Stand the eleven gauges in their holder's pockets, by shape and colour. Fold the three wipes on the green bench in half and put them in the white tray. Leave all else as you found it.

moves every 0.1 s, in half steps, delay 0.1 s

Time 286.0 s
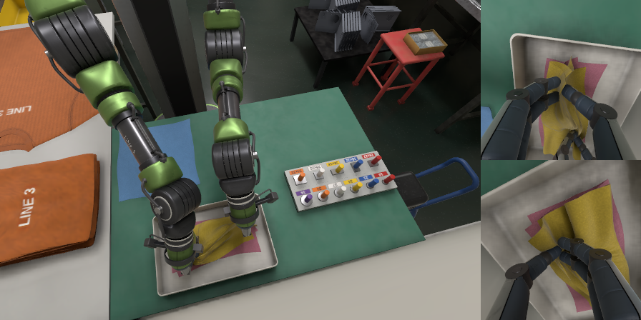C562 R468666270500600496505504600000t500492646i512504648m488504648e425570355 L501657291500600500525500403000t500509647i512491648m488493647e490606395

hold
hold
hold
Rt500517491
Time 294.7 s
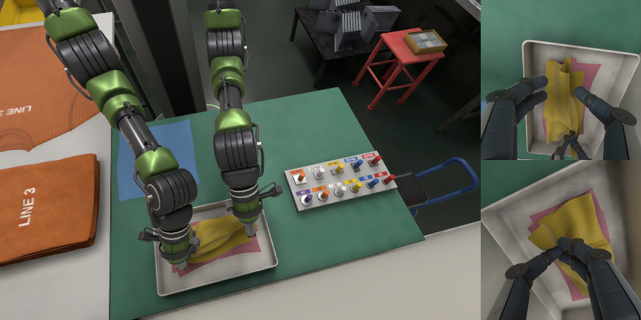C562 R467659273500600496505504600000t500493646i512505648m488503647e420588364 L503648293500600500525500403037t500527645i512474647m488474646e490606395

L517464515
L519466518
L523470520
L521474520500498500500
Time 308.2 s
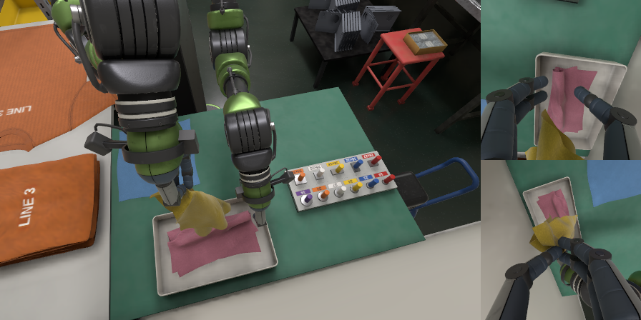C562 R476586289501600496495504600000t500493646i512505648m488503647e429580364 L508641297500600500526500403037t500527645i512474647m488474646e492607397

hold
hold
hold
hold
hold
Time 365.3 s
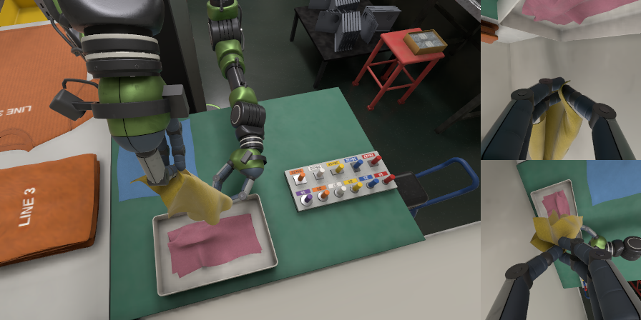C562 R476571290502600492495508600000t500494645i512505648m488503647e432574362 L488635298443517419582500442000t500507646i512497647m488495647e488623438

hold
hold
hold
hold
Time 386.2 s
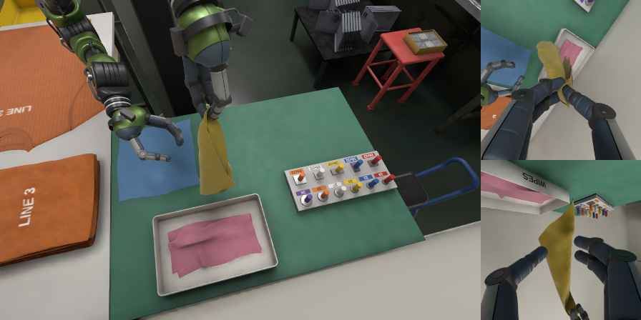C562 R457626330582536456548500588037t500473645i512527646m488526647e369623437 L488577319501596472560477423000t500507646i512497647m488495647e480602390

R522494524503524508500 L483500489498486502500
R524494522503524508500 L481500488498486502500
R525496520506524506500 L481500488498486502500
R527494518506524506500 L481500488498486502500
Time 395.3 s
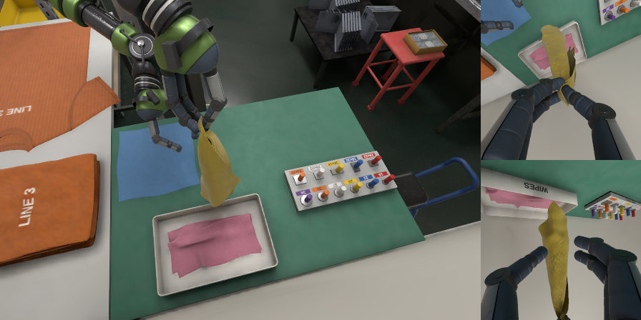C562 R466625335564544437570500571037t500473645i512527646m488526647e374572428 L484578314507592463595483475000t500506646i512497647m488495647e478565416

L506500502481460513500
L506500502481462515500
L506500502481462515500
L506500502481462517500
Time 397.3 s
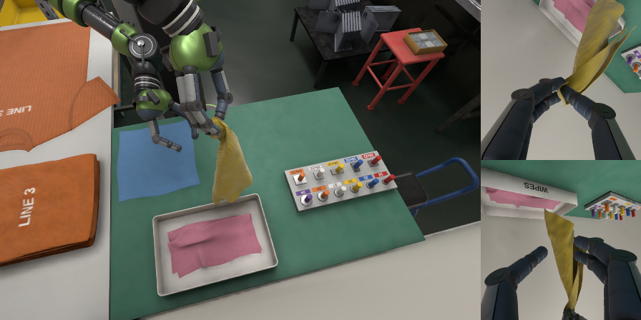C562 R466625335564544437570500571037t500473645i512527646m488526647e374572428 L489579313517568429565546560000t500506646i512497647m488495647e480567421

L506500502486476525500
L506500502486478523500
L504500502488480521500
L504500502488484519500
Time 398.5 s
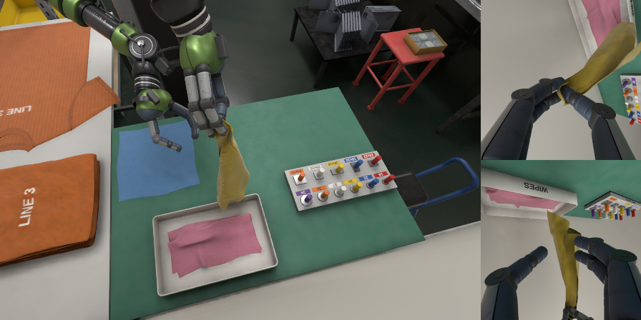C562 R466625335564544437570500571037t500473645i512527646m488526647e374572428 L490580313517562424537568564000t500506646i512497647m488495647e482568423

hold
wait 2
R504498500498498498500t500502500i500498500m500497499
R508496495496496498500t500504500i500495500m500496499
R517494487494494494500m500496500
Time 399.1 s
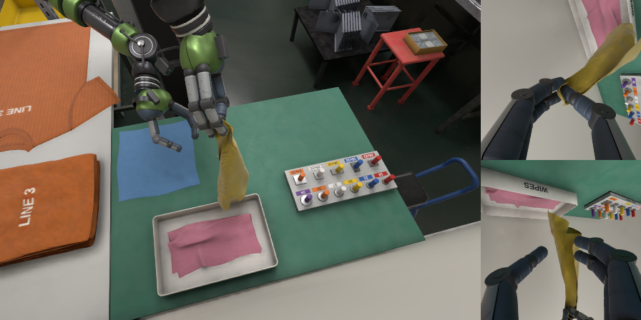C562 R466625335564544437570500572035t500474645i512526646m488525647e374572427 L490580313517562424537568564000t500506646i512497647m488495647e482568423

R526492482493492491500i500498500m500497500
R534490477491488489500i500499500m500499500
R538490473491486489500t500504499i500496499m500497499
R540488471489486487500t500499500i500500501m500500501
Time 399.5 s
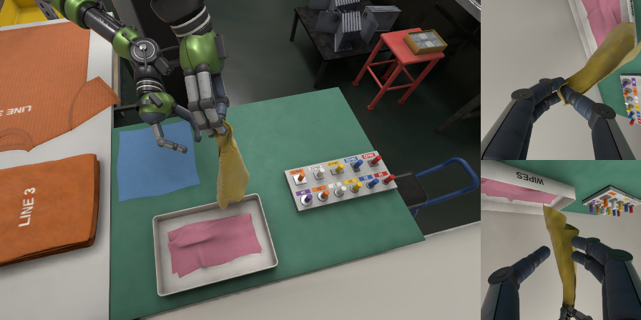C562 R469624332568539438567500574029t500477645i512522646m488522646e377572426 L490580313517562424537568564000t500506646i512497647m488495647e482568423

R542490471489486487500t500503499i500497499m500497499
R542494473489484487500t500499501i500501501m500501501
R544496475489486487500m500501500
R546500478493488489500i500501500
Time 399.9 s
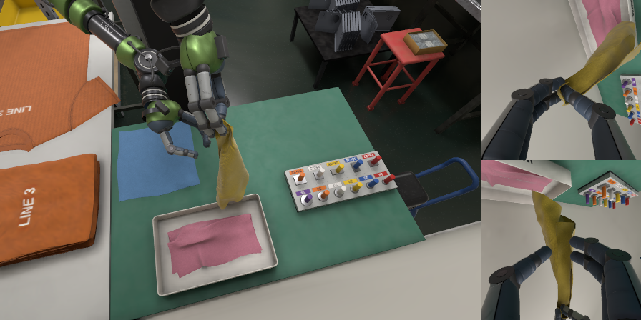C562 R476622327576531442561500579025t500478645i512520646m488520646e381572422 L490580313517562424537568564000t500506646i512497647m488495647e482568423

R548504480495492492500
R548506482
R545508486
R537506491
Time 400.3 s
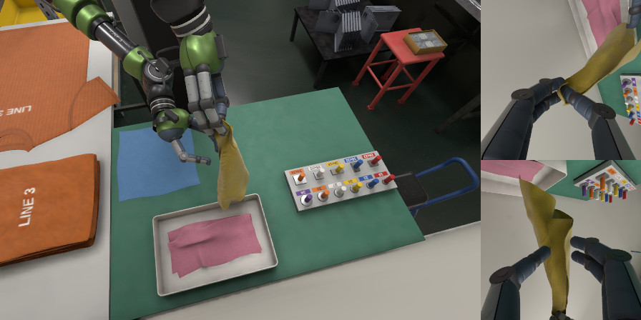C562 R484623324580525445557500582027t500477646i512521646m488522647e388571417 L490580313517562424537568564000t500506646i512497647m488495647e482568423

R527504494
hold
hold
R502500502
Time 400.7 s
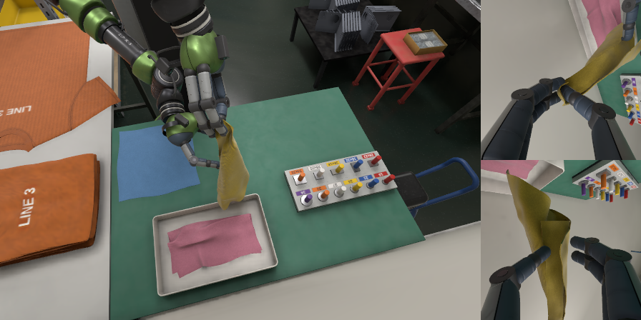C562 R489624322580524445556500583027t500477646i512521646m488522647e393570414 L490580313517562424537568564000t500506646i512497647m488495647e482568423

hold
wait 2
Rt500505500i500496500m500495500
hold
Rt500505500i500496500m500495500
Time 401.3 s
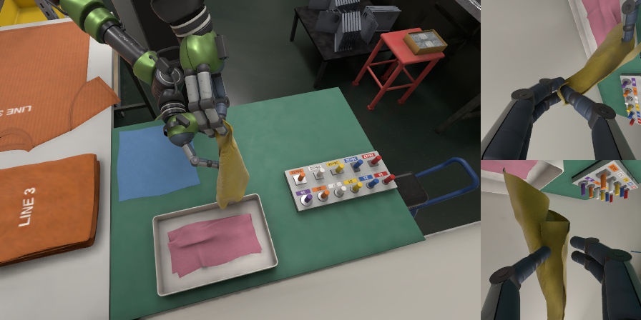C562 R489624322580524445556500583023t500479646i512520646m488520647e393570413 L490580313517562424537568564000t500506646i512497647m488495647e482568423

Rt500505500i500496500m500495500
Rt500505500i500496500m500495500
Rt500505500i500496500m500495500
Rt500505500i500496500m500495500
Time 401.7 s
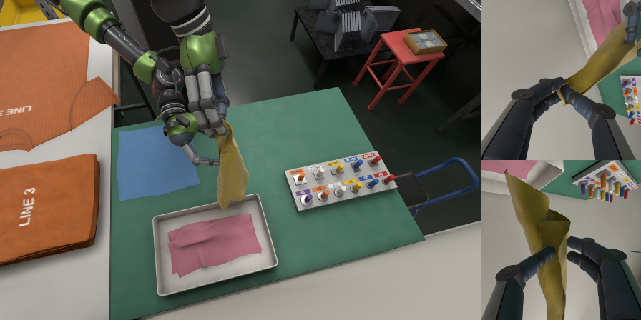C562 R489624322580524445556500583014t500485646i512516646m488515647e393570413 L490580313517562424537568564000t500506646i512497647m488495647e482568423

Rt500505500i500496500m500495500
Rt500505500i500496500m500495500
Rt500505500i500496500m500495500
Rt500505500i500496500m500495500
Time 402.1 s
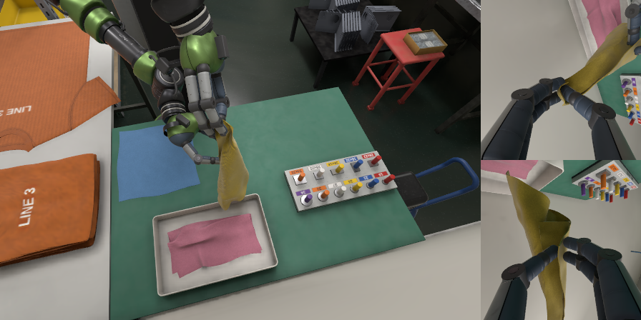C562 R489624322580524445556500583003t500491646i512511646m488509647e393570413 L490580313517562424537568564000t500506646i512497647m488495647e482568423

Rt500505500i500496500m500494500
Rt500506499i500495500m500494499
Rt500505499i500495500m500493499
Rt500503499i500495500m500496499
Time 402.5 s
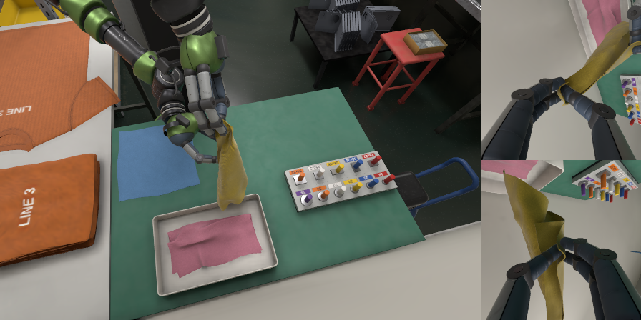C562 R489624322580524445556500583000t500494647i512508647m488506648e393570413 L490580313517562424537568564000t500506646i512497647m488495647e482568423

Ri500493499
Rt500507497i500496498m500493497
Rt500513494i500492496m500489495
Rt500519491i500488494m500485493
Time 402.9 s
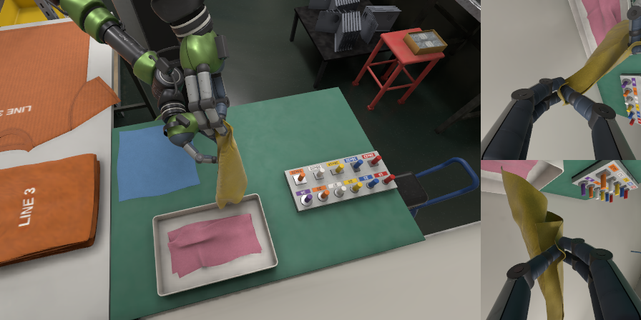C562 R489624322580524445556500583000t500493647i512506648m488506648e393570413 L490580313517562424537568564000t500506646i512497647m488495647e482568423

Rt500519490i500487493m500484492
hold
Ri500487494
hold
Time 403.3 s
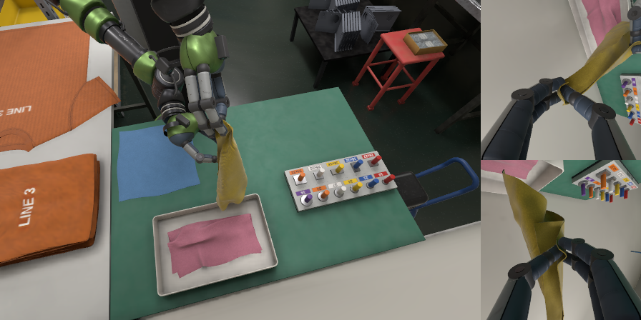C562 R489624322580524445556500583000t500495646i512505647m488505648e393570413 L490580313517562424537568564000t500506646i512497647m488495647e482568423

hold
hold
hold
hold
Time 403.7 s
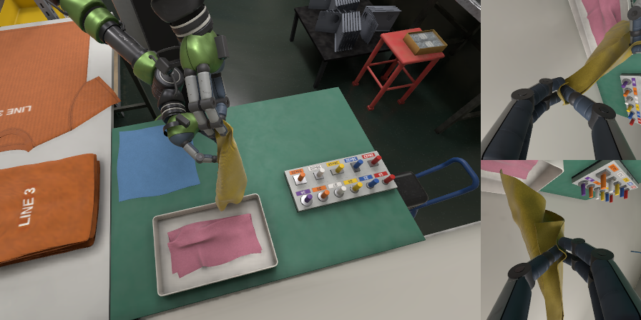C562 R489624322580524445556500583000t500495646i512505647m488505648e393570413 L490580313517562424537568564000t500506646i512497647m488495647e482568423

hold
hold
hold
hold
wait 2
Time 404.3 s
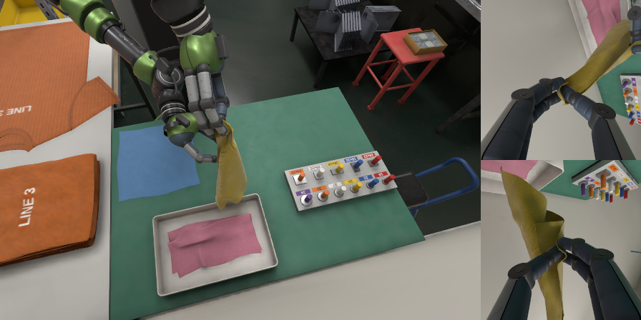C562 R489624322580524445556500583000t500495646i512505647m488505648e393570413 L490580313517562424537568564000t500506646i512497647m488495647e482568423

hold
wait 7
R498498502
L500498502500498502500
R494498500 L500498502498496504500
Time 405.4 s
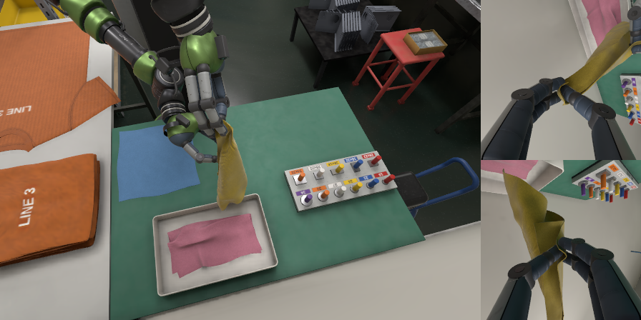C562 R489624322580524445556500583000t500495646i512505647m488505648e393570413 L490580313517562424537568564000t500506646i512497647m488495647e482568423

R492498499500500502500 L502498500498494506500
R490498499 L502498500497492510500
R488496499 L502498500497490512500
R484496499500500502500 L502498500497488516500
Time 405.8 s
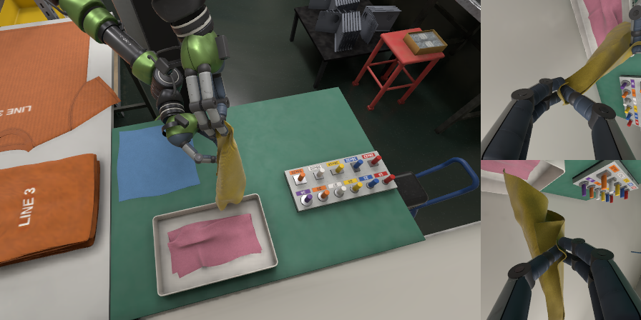C562 R488624322580525445556500583000t500495646i512505647m488505648e392570414 L491580312518562423532570564000t500506646i512497647m488495647e482568423

R482494499502500504500 L502498498497486518500
R478494496 L504498498496484522500
R476494496502500504500 L504500498496482524500
R476492494502500504500 L504500498496480526500
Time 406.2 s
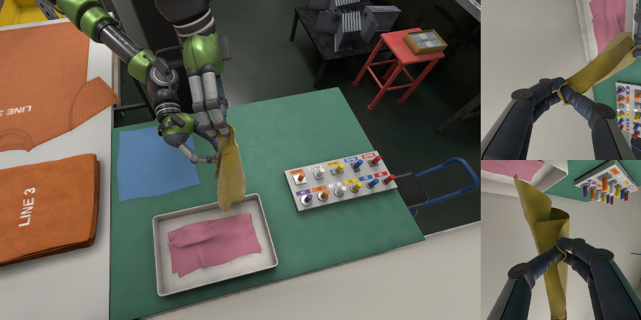C562 R485623321580527446556501583000t500495646i512505647m488505648e390571415 L491580312517562424520574565000t500506646i512497647m488495647e483567422

R474492494504500506500 L504498498496478526500
R472492494503500508500 L504498498496476528500
R472490494503498508500 L504498496496476530500
R473488492503498508500 L504498496495476532500
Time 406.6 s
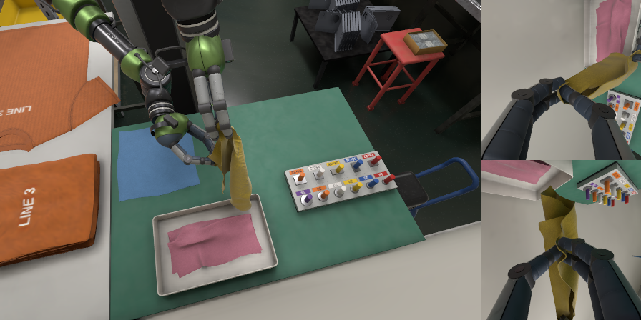C562 R481623320579531446556501583000t500495646i512505647m488505648e387571417 L492580311518563424501577564000t500506646i512497647m488495647e484567420

R473488492505500508500 L506498496495474532500
R471488492505500510500 L506498496497474532500
R471486492507500513500 L506498496497472534500
R471484492507500515500 L506498494501472534500
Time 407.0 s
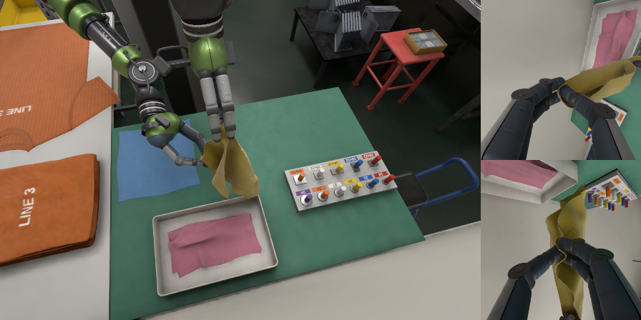C562 R478621319577535447556502583000t500495646i512505647m488505648e385571418 L493580310517564425482577562000t500506646i512497647m488495647e485567420

R473484490509500515500 L506498494503472534500
R473484490509500515500 L506498494505472535500
R475482488509498517500 L506498496505470533500
R473480486511498519500 L506498496505470533500
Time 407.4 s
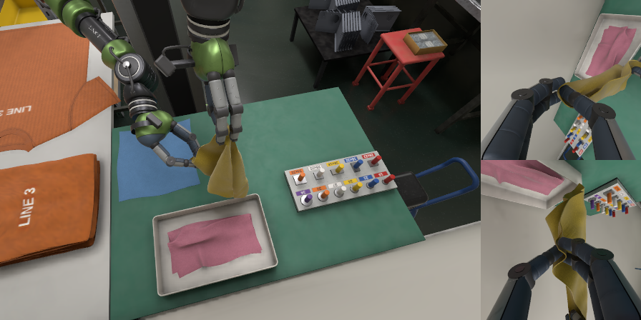C562 R473619317574543449555502583000t500495646i512505647m488505648e383572419 L494580309516568429459570558000t500506646i512497647m488495647e487566417

R473476484511498519500 L506498494507470533500
R473474482511498519500 L504498494507470533500
R474472478512498521500 L504498494507468533500
R476470476512498521500 L504496494510468531500
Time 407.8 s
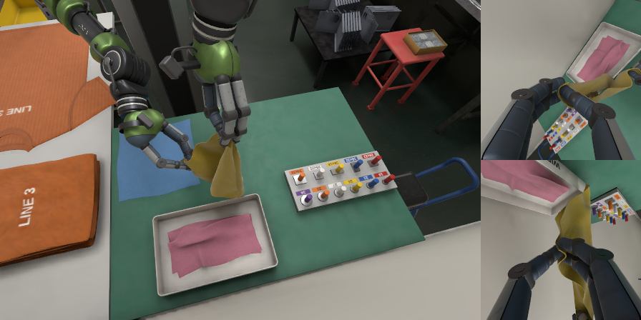C562 R469617314570553453555503584000t500496646i512505647m488505648e383572419 L495580308515574434438559552000t500506646i512497647m488495647e489565414

R476470474512498521500 L506498494510466531500
R476470476512498521500 L506498494512466529500
R476468474512496521500 L506498494512466529500
R476466472512496521500 L504496494512466529500
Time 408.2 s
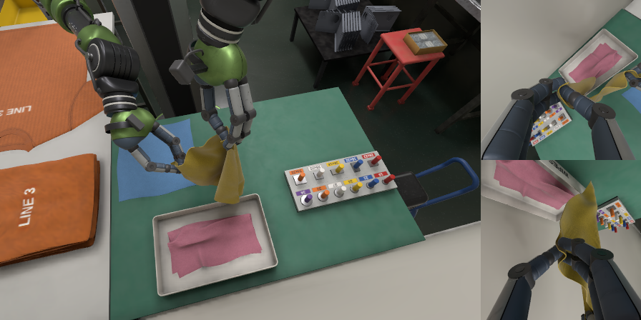C562 R464612309563565458553504585000t500496646i512505647m488505648e385571415 L496580307514580442419543540000t500506646i512497647m488495647e491563410

R478466472510496521500 L504498494514464527500
R478468470510496521500 L506498494514464527500
R480468472510496521500 L506496494514464525500
R482468471510494521500 L506498494512462525500
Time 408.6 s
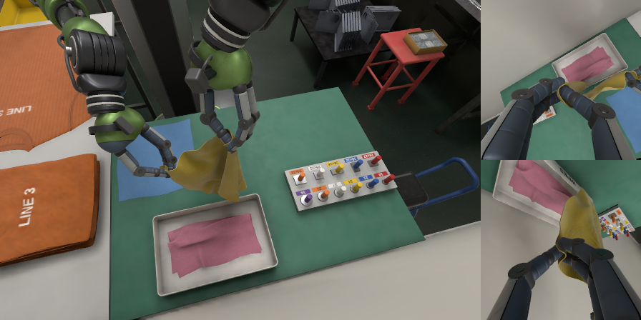C562 R461608305557573463551504586000t500496646i512505647m488505648e388571412 L497580306512585449408529528000t500506646i512497647m488495647e493561408

R484470473508494521500 L504498494512462523500
R486470475509494519500 L504498494514462523500
R488474477507494519500 L504498494514460523500
R490474479507494517500 L504498494514460521500
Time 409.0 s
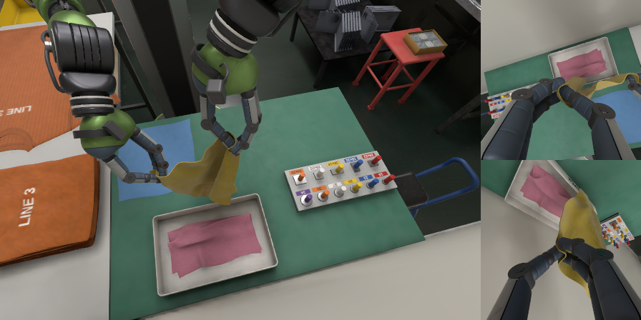C562 R459603301549581468548505588000t500496646i512505647m488505648e391569405 L498580305510590458402515510000t500506646i512497647m488495647e494560405

R490476479507492517500 L504500494515460519500
R491478483505492514500 L505500492513460519500
R493480483505492514500 L504502494511460517500
R495484486505492514500 L504504494509460517500
